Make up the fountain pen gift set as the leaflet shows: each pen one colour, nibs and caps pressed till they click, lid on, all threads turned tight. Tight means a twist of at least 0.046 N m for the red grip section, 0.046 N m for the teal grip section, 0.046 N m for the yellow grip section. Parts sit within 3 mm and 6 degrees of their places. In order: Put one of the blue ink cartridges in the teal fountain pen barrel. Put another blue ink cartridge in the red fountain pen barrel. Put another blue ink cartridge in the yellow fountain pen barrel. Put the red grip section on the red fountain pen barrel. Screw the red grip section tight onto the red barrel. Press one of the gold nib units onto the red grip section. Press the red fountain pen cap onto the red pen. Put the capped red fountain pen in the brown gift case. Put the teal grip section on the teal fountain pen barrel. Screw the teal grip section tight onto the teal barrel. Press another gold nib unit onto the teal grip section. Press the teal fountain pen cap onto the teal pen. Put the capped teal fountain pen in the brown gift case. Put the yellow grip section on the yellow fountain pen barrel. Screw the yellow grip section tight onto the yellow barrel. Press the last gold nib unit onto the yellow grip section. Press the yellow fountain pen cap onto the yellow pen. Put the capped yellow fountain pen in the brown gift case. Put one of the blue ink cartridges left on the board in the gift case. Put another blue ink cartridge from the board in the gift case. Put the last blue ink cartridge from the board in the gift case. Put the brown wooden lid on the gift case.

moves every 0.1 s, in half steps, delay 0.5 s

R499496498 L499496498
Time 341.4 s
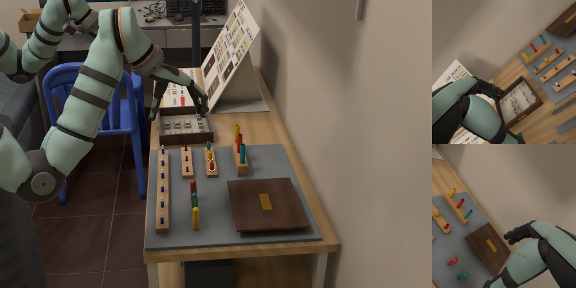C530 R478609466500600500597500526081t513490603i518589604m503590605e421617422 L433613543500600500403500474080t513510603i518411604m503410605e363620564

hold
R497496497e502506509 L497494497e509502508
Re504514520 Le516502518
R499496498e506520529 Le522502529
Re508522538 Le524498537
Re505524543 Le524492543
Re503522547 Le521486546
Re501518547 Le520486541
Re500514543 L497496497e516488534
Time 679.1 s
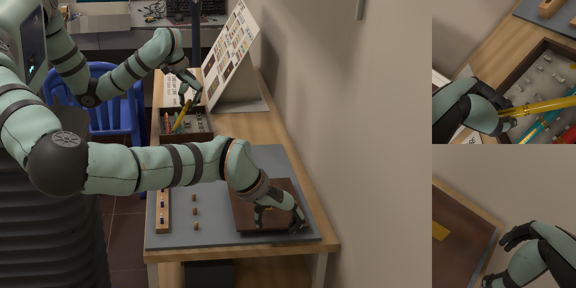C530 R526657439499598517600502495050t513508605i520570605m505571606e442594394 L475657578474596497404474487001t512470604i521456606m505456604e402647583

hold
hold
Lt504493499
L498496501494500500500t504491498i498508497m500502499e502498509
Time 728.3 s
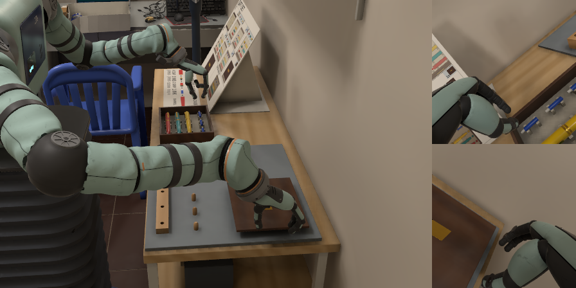C530 R526657439499598517600502495050t513508605i520570605m505571606e442595394 L484651586508598483401507491003t513472605i513448605m506465560e392630620

Lt529455467i506446478m499412521
Lt505455464i508467482m500421499
Lt491468473i507482485
Lt496487488i505494494
Lt497500500i499507507m500505504
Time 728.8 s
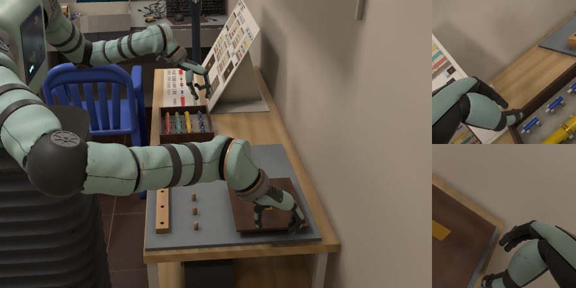C530 R526657439499598517600502495050t513508605i520570605m505571606e442594394 L484651586508598483401506491010t543458599i512417605m504455591e392630620

Lt497513509i493534521m499539515
Lt488525511i493562523m500576499
Lt478535506i496568512m501575472
Lt472536496i499543501m502549457
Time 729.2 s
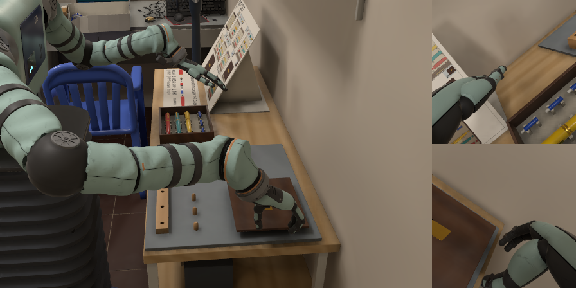C530 R526657439499598517600502495050t513508605i520570605m505571606e442594394 L484651586508598483401507491022t550415563i521382584m504377591e392630620

Lt479526494
Lt489514496i500505499
Lt495506499i500503499
L495498494t497503499i500502500
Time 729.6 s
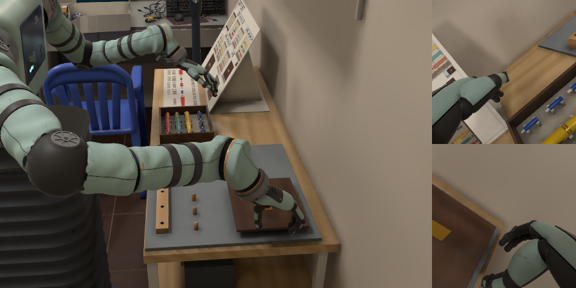C530 R526657439499598517600502495050t513508605i520570605m505571606e442594394 L484651586508598483401507491000t540436574i514436609m504447594e392630620

L488498474508498493500i500504499
L480500449514496485500
L472502427517494480500
L468502417519494476500
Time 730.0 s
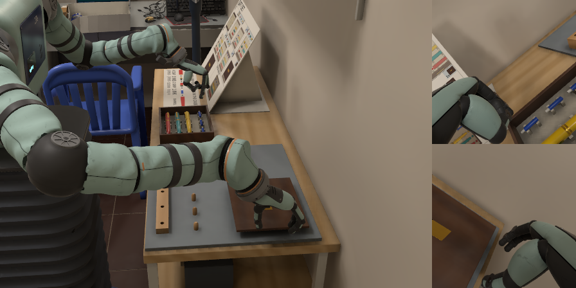C530 R526657439499598517600502495050t513508605i520570605m505571606e442594394 L484651586508598483401507491000t520461569i514456606m505463563e392630620

L473504423519494476500
L478510437516496481500
L484524466509498489500
L489530491
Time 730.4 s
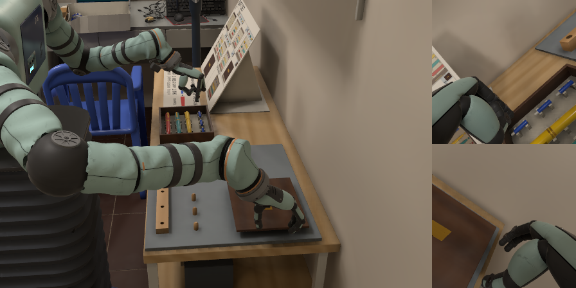C530 R526657439498598517600502495050t513508605i520570605m505571606e442594394 L480651576518598492402517489000t517462568i514459605m505463562e389637613

L493518501
hold
hold
L498498501
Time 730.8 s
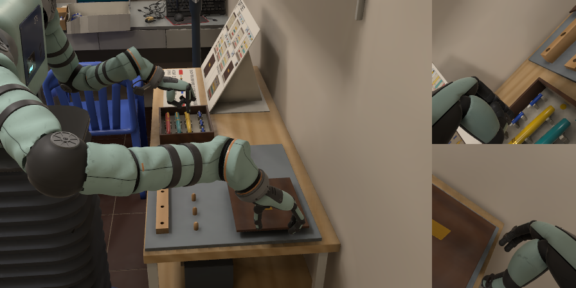C530 R526657438499598517600502495050t513508605i520570605m505571606e442595394 L476654563531595504406532489000t517462568i514459605m505463562e384644603

L503506503499500498500
L507514505
L504514505
L500510503
L497508500
